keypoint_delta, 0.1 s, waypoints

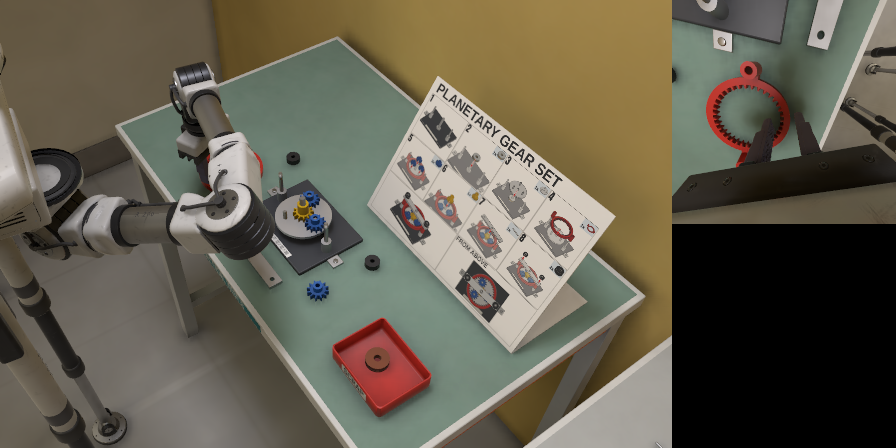R -250 1018 1022, 0 100 0, -51 1 -86, 30. Base. Camera 1932, 0 76 65, 100 0 0

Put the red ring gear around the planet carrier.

R499515500501500500503500500 B500500500
